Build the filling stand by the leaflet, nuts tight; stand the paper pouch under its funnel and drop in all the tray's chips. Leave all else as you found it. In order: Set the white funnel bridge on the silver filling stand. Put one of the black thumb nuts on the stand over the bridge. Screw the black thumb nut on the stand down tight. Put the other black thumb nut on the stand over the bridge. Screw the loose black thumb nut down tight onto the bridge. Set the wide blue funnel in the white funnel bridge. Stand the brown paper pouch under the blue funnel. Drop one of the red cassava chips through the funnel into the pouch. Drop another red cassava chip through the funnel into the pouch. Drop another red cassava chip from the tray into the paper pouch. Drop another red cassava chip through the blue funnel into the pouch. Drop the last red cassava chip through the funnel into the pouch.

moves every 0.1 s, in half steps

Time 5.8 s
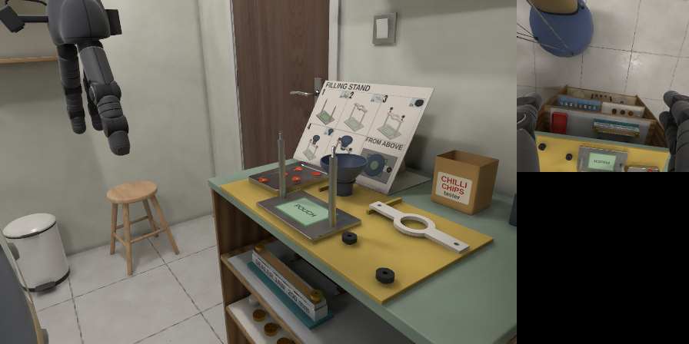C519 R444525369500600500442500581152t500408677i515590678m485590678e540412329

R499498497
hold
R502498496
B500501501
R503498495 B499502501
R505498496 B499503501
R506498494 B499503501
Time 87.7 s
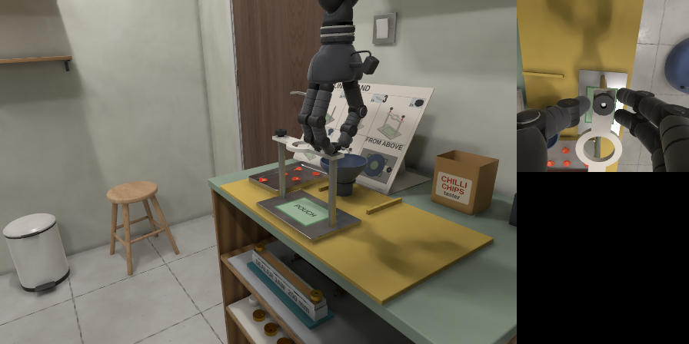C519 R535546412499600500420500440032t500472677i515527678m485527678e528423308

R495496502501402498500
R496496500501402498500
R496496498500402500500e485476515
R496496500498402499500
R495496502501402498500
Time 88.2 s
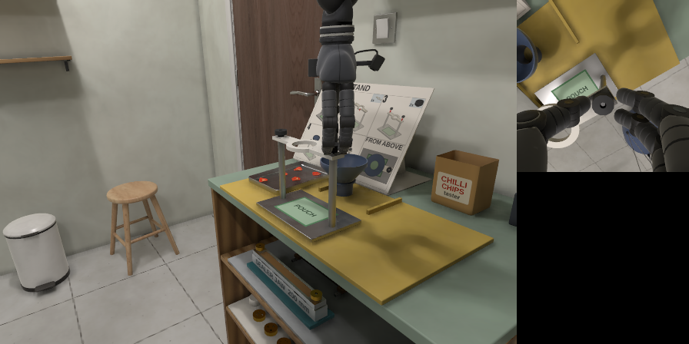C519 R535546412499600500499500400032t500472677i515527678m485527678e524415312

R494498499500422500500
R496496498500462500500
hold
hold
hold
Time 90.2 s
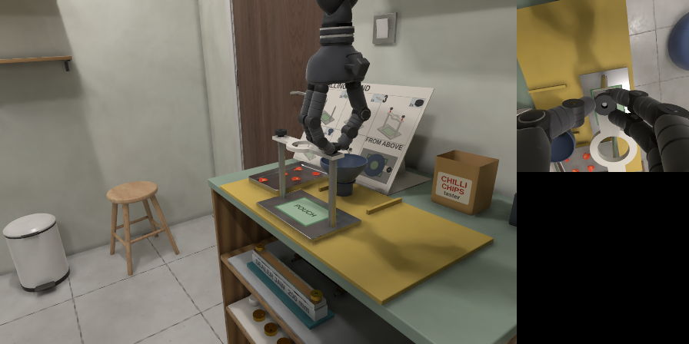C519 R535547412500600500402500479017t500479676i515519678m485518677e530427308

R496496498499596502500
R495496497500596500500e508526498
R495496497500596500500
R495496497500596500500e507524499
R495496497502596501500
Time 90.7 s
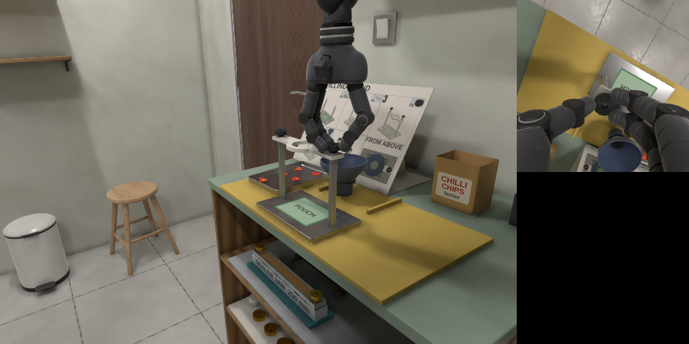C519 R535547411501600500423500564017t500479676i515519678m485518677e532434306

R492496498502596501500e507524499
R492496498499596502500e505522503
R492496498499596502500e504522505
R491498500500594500500e504524505
R491496500500596500500e504524505
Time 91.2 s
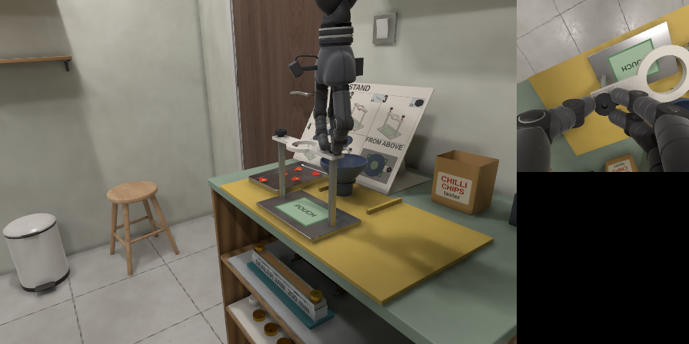C519 R535547411501600500503500600017t500479676i515519678m485519677e534439305

R493496501500596500500e504524505
R493498501502594501500
R493496501500566500500
R495496502500528500500
hold
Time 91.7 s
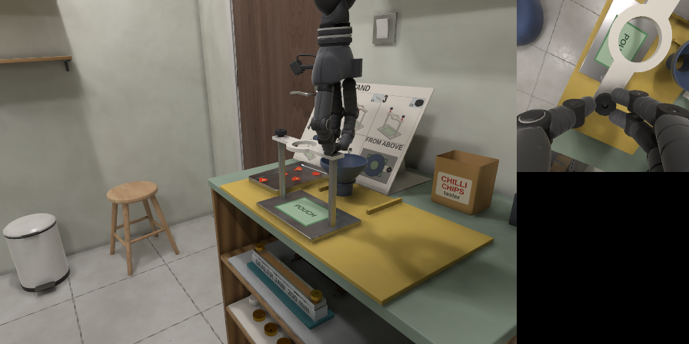C519 R534547411501600500557500582017t500479676i515520678m485519677e535443305

hold
R495496502500496500500t500506498i500496498m500497499e496490507
R495496502500492500500t500501500i500499500m500499500e494480506
R495496502500484500500t500499500i500501500m500501500e494476503
R496494500500472500500t500497500i500502500m500503500e498494504
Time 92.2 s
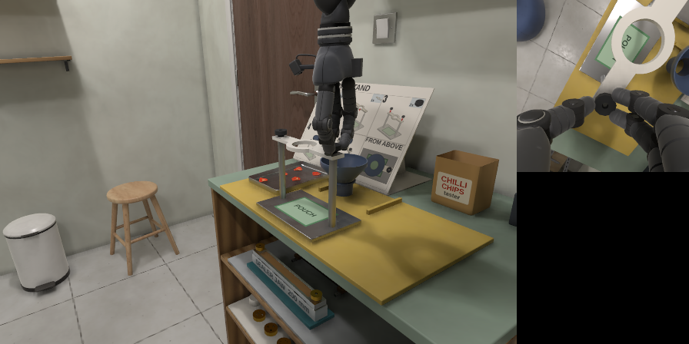C519 R534547411501600500551500586020t500478676i515521678m485520678e534439306

R496494500500442500500t500497500i500503500m500504500
R497494501500414500500t500496500i500504500m500504500
R497494501500404500500e495486504
R498494499500402500500
R500496500501402498500t500499500i500502500m500501500e494482503
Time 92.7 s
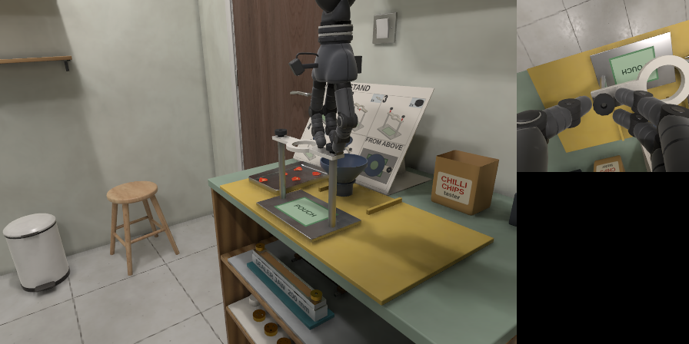C519 R535546411500600500472500596029t500474676i515525678m485525678e533436306

R500498500501402498500t500499500m500501500
R500496500500404500500t500499500m500501500
R500496500498404499500t500499500m500501500e493482510
R497496501499402497500
R496494503501402498500
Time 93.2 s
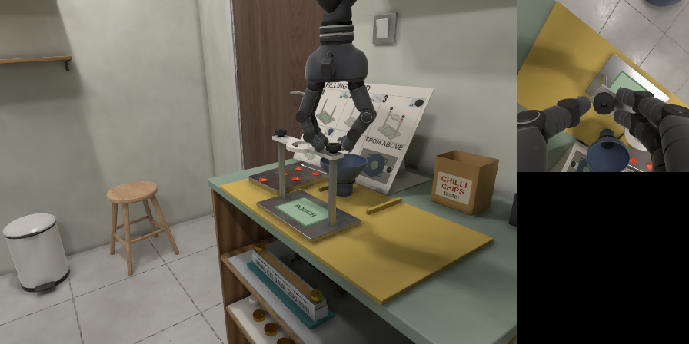C519 R535546412500600500407500536031t500473676i515526678m485526678e531430307

R497498501500402500500e493484510
R497496501500402500500
R496496503500402500500e489476512
R497498501501402498500
R497496501501404498500
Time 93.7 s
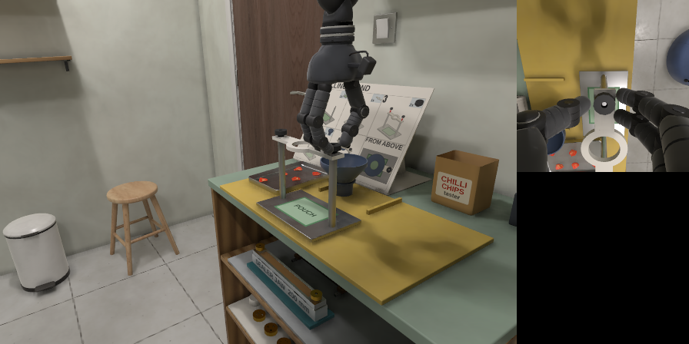C519 R535546412500600500415500447031t500473676i515526678m485526678e528423309

R495494502500404500500e488480514
R496496500500402500500
R496496500501400498500e485474515
R496496500501400498500
R495494502501400498500
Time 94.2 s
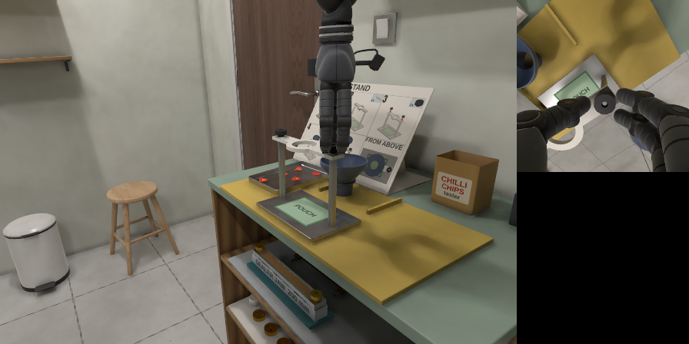C519 R535546413499600500492500400031t500473676i515526678m485526678e524416312

R494496499500400500500e482474517
R495498497500426500500
R496496500501466498500
hold
R498496499500500500500
